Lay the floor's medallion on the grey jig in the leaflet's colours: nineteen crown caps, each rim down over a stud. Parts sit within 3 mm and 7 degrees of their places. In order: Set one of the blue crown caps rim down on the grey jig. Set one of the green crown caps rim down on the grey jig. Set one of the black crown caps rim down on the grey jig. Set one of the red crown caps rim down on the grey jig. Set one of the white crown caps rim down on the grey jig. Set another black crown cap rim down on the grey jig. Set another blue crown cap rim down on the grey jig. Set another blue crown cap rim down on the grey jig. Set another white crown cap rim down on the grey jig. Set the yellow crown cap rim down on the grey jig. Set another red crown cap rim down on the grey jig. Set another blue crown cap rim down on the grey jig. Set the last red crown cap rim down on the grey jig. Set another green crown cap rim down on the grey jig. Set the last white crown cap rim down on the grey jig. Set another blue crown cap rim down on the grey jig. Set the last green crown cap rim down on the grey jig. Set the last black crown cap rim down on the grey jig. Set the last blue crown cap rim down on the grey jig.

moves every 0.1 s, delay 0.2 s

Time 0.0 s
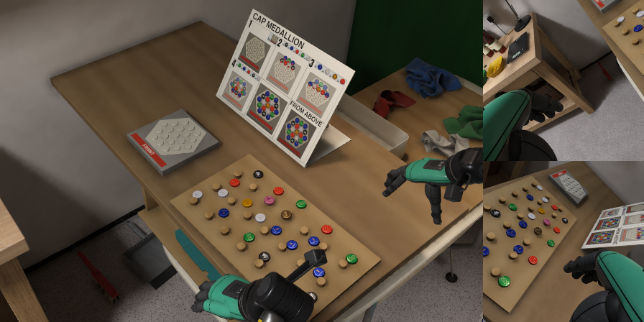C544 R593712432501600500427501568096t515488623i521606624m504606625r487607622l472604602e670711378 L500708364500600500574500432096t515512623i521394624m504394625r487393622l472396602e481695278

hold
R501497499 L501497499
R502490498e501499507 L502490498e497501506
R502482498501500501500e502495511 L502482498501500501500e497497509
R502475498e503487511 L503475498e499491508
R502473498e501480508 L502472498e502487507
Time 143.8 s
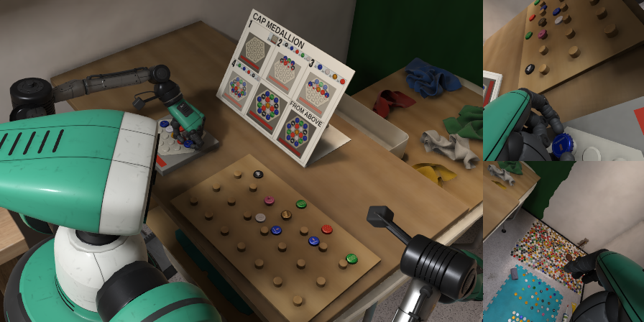C544 R578674351499600500582501557096t515488623i521606624m504606625r487607622l472604602e513672282 L464758526498600502418497557013t517473607i518435608m507455566r490459559l478459553e378696497

L500502499
L499504498
L499504499
hold
L500500500
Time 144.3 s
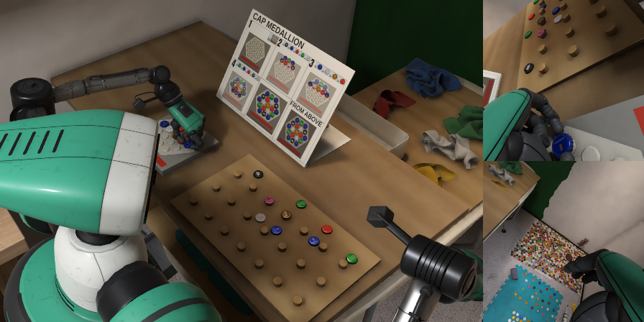C544 R578674351499600500582501557096t515488623i521606624m504606625r487607622l472604602e513672282 L464758526498600502418497557013t517473607i518435608m507455566r490459559l478459553e378697497

hold
hold
Lt500499500i500502499
L500499500t500501500i500501500
L500498500i500499500
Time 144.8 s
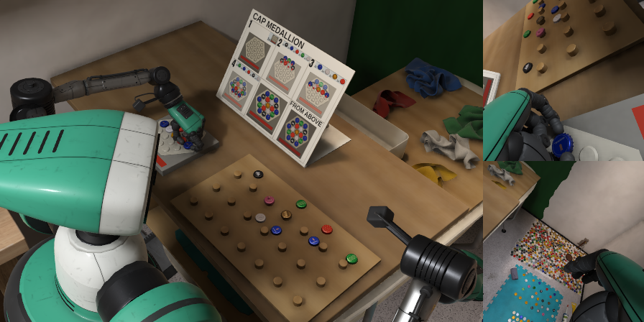C544 R578674351499600500582501557096t515488623i521606624m504606625r487607622l472604602e513672282 L463759525498600502418497557013t517473607i518435608m507455566r490459559l478459553e378697497

L500498500t500502500i500498500
L500495500t499505500i499494500m500500502r500500502l500500502
L500493499t499506500i499492500m500501505r500502503l500500503
L505494496i499494499m500500505r500502503
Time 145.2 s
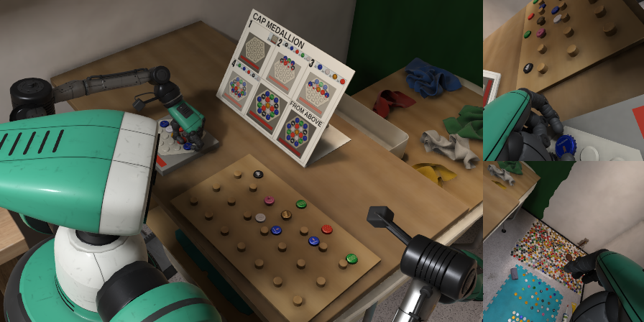C544 R578674351499600500582501557096t515488623i521606624m504606625r487607622l472604602e513672282 L463759525498600502418497557015t517475607i518433608m507455566r490459559l478459553e378697497

L511497492m500500505r500501503
L519499485500501500500m500500503l500500502
L526500479500502500500r500500502
L534500473500503500500
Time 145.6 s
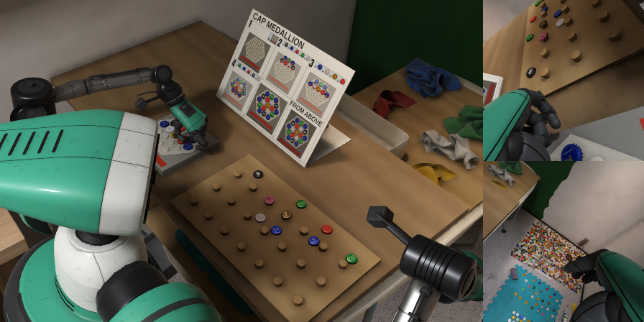C544 R577674350499600500582501557096t515488623i521606624m504606625r487607622l472604602e513672282 L466757523498600502418497557024t517480607i516426607m507456573r490461563l478459556e379696497

L539500470m500500501r500499502l500501501e523499510
L541500469500502500500
L541499470500502499500l501501501
L540500468500503499500
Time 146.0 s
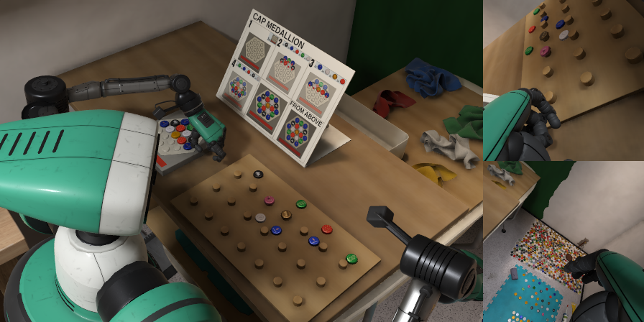C544 R578674351500600500582501557096t515488623i521606624m504606625r487607622l472604602e513672282 L480757512497600502420497559024t516480607i516426607m506456574r490460565l478460558e386697500

L540500468500503500500
L541499468500503500500l500501501
L541499469
L541499469500502499500e537499502
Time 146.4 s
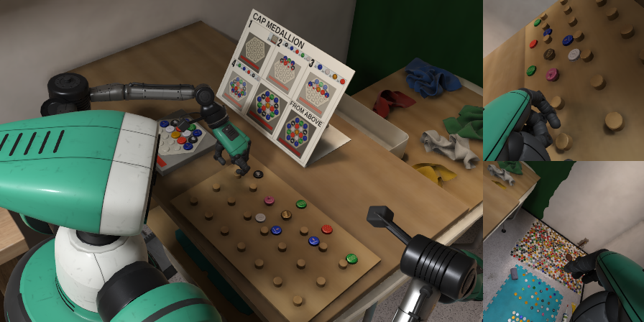C544 R578674351500600500582501557096t515488623i521606624m504606625r487607622l472604602e513672283 L497757500497600502422497563024t516480607i516426607m506456574r490460566l479460559e398698504

L540499469500502499500e539498501
L540499469500503499500e541498498
L540501469500503500500e542501496
L542498469e542500493
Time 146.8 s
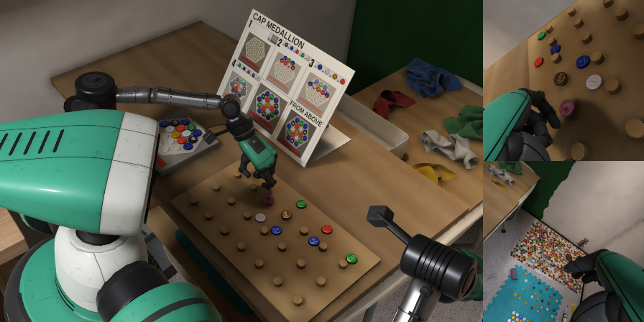C544 R578674350500600500582501557096t515488623i521606624m504606625r487607622l472604602e513672282 L514757487498600502424497565024t516480607i516426607m506456574r490460566l478461560e414697505

L540501468500502500500e543502490
L541498468500503499500e542500487
L540499468
L540500469500502499500
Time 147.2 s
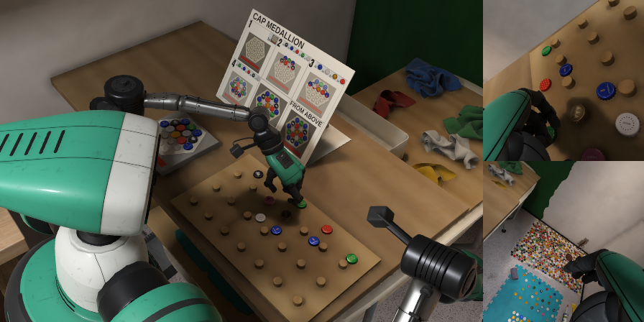C544 R578674351499600500582501557096t515488623i521606624m504606625r487607622l472604602e513672283 L530757474497600501426497568024t516480607i516426607m506456574r490460566l478461560e432698502

L540500470500502499500
L536500472500503499500
L531501475e532500478
L523504482
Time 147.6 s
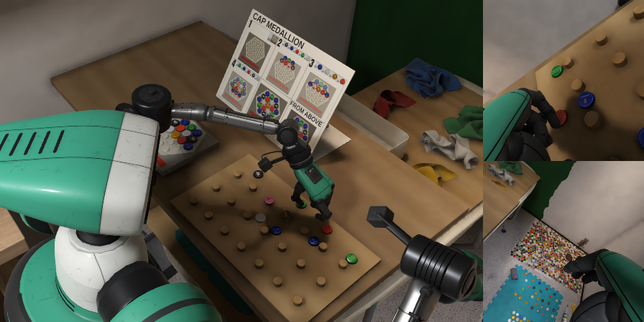C544 R578674351500600500582501557096t515488623i521606624m504606625r487607622l472604602e513672283 L547757462498600501429497570024t516480607i516426607m506456574r490460566l478461560e449699494

L516508489501501499500
L507508495
hold
L500500500
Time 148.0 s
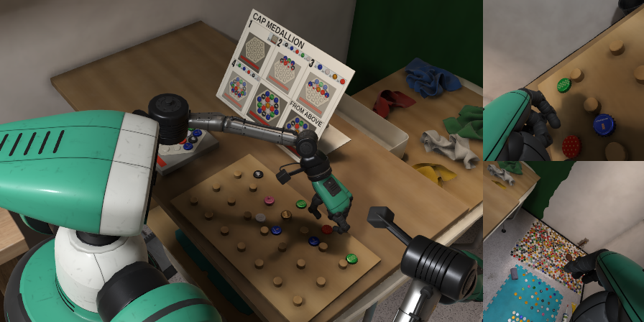C544 R578674350499600500582501557096t515488623i521606624m504606625r487607622l472604602e513672283 L556759455498600502430497572024t516480607i516426607m506456574r490460566l478461560e460700486

hold
hold
L500508500
L500515500
L500515500
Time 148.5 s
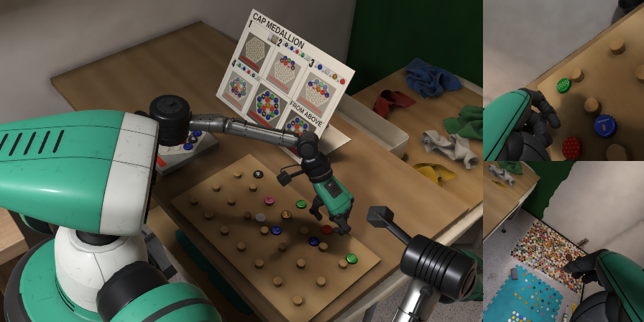C544 R578674350499600500582501557096t515488623i521606624m504606625r487607622l472604602e513672282 L556759455499600502430498572024t516480607i516426607m506456574r490460566l478461560e460700486

L500509500
hold
hold
Lt500499500i500500501
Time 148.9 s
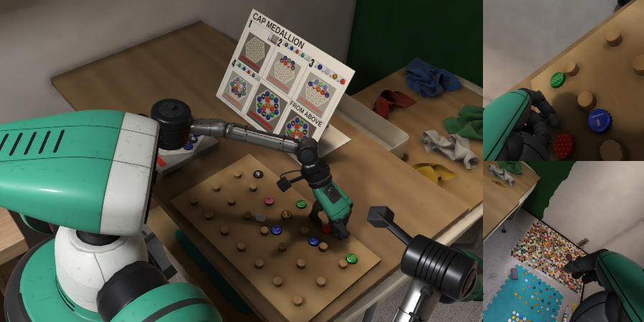C544 R578674351499600500582501557096t515488623i521606624m504606625r487607622l472604602e513672282 L556764455499600502430498572024t516480607i516426607m506456574r490460566l478461560e461703485

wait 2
Lt501495500i501505501
L500501500500500501500
Li500505500
Lt500498500i500505500
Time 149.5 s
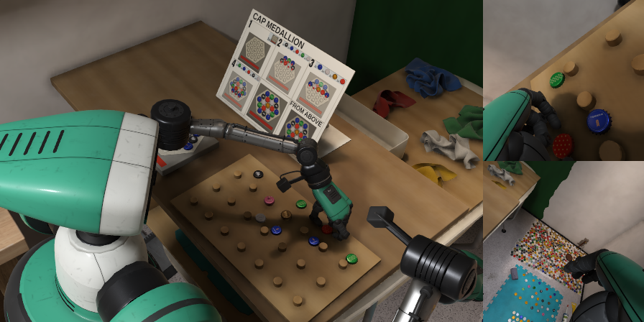C544 R578674350499600500582501557096t515488623i521606624m504606625r487607622l472604602e513672282 L556764455499600502430498572019t517477607i517429608m506456574r490460566l478461560e461703485

Li501505500
Lt500498499i501505500
Lt500497500i500504501
Lt500499499i500501500m500500499l501500499
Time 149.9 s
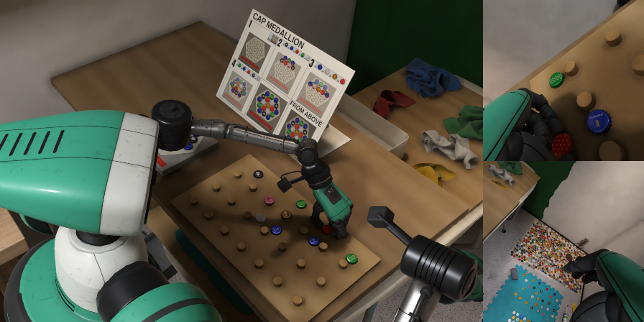C544 R578674350499600500582501557096t515488623i521606624m504606625r487607622l472604602e513672282 L556765455498600502430497572014t517474607i518435607m507456574r490460566l478461560e461703485

Lt500498499i500502499m500500497r500500497l501499498
Ll501500497
L500499500t500496499i500504499m500500497r500500497l501500497
L500497500m500500497r500500497
L500492500m500500497l500499498
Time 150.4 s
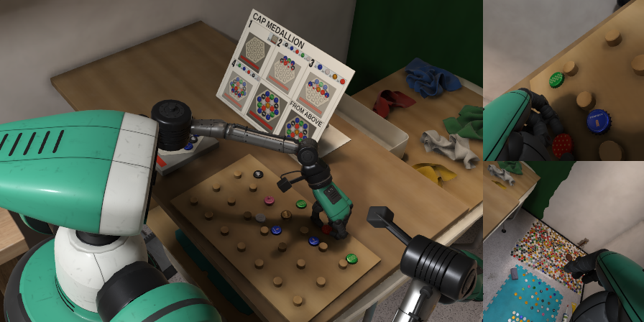C544 R578674350499600500582501557096t515488623i521606624m504606625r487607622l472604602e513672282 L556765455498600502430497572013t517474607i518435608m507456572r490460564l479461558e461703485

L500485500
L496484502t500497498i501505498m500500497r500499498l500499498
L491489507
L482495515e482495515
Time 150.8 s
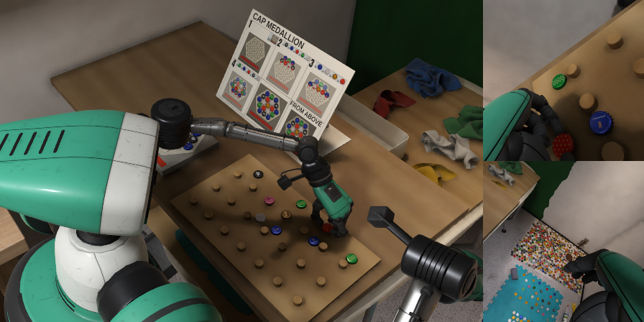C544 R578674351499600500582501557096t515488623i521606624m504606625r487607622l472604602e513672283 L556762455498600502430497572013t517473607i517435608m507456568r490460561l479460555e461702485

L474498524e472495521
L467499532e467497523
L464500537e463500522
L463500540e461500520
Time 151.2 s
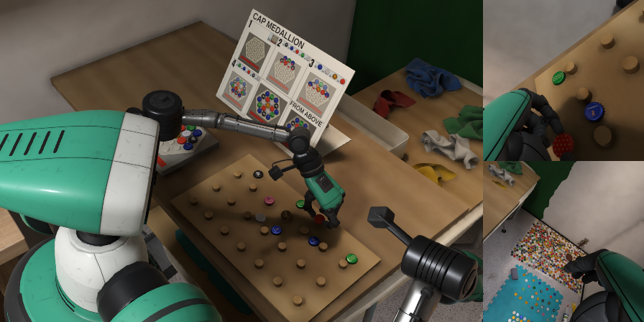C544 R578674350499600500582501557096t515488623i521606624m504606625r487607622l472604602e513672283 L549759460498600502430497572013t518473607i518435608m507456566r490459560l479460554e454700491

L463501541e462501517
L464500542e463501514
L464499542e464500511
L463500542e466500509
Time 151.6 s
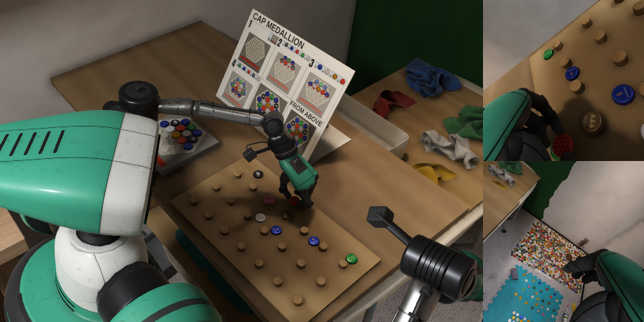C544 R578674351499600500582501557096t515488623i521606624m504606625r487607622l472604602e513672283 L535759476499600502430497572013t518473607i518435608m507456566r490459560l479460554e439700499

L463500541e467500507
L462500540e468500505
L461500539500500500500e467500504
L458499535e464499502
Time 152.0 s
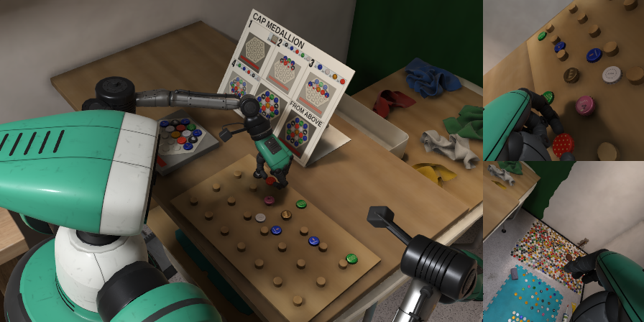C544 R578674350499600500582501557096t515488623i521606624m504606625r487607622l472604602e513672283 L522759491498600502430497572013t518473607i518435608m507456566r490459560l479460554e424700503

L455501530e464499501
L453498527e463497499
L451497526e463497497
L451494525e464496495
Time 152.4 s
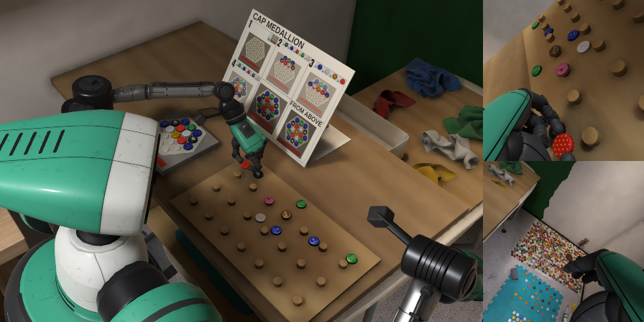C544 R578674351499600500582501557096t515488623i521606624m504606625r487607622l472604602e513672283 L505759506499600502430498572013t518473607i518435608m507456566r490459560l479460554e410700505

L451496525
L451498525
L451499525
L451500525
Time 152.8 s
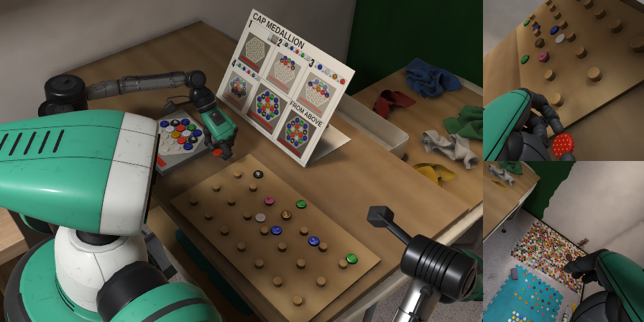C544 R578674350499600500582501557096t515488623i521606624m504606625r487607622l472604602e513672282 L483757518499600502430498572013t518473607i518435608m507456566r490459560l479460554e395698503

L451500525
L453499525
L456500523
L463501519
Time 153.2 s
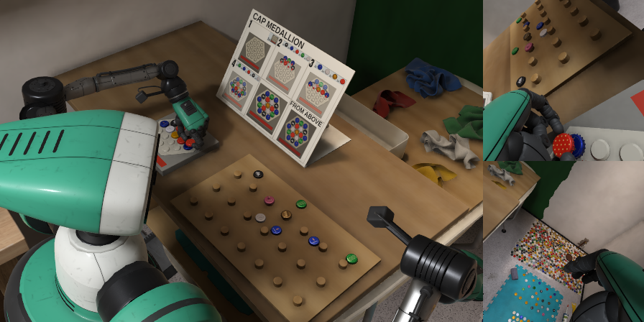C544 R578674351499600500582501557096t515488623i521606624m504606625r487607622l472604602e513672282 L465757526499600502430498572013t518473607i518435608m507456566r490459560l479460554e383697499

L473501514
L484502508
hold
hold
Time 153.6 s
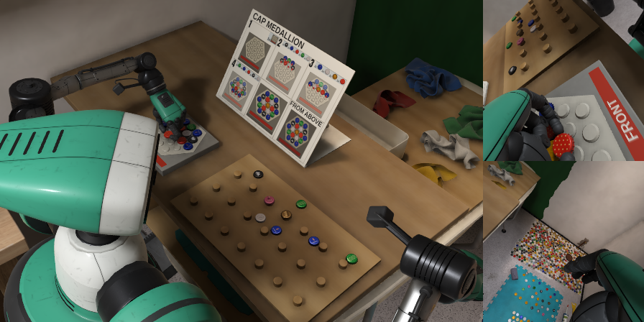C544 R577674351499600500582501557096t515488623i521606624m504606625r487607622l472604602e513672282 L449757535499600502430498572013t518473607i518435608m507456566r490459560l479460554e378697497

hold
hold
L500503501
L500506501
L500506500
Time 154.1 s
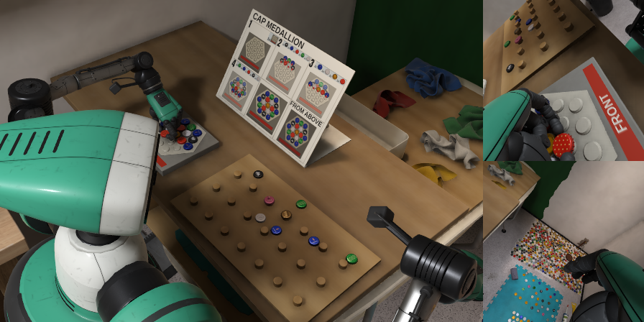C544 R578674351499600500582501557096t515488623i521606624m504606625r487607622l472604602e513672282 L446758536498600502430497572013t518473607i518435608m507456566r490459560l479460554e377697496

hold
hold
Lt499499499i500503499
L500500500t499500500i500500501
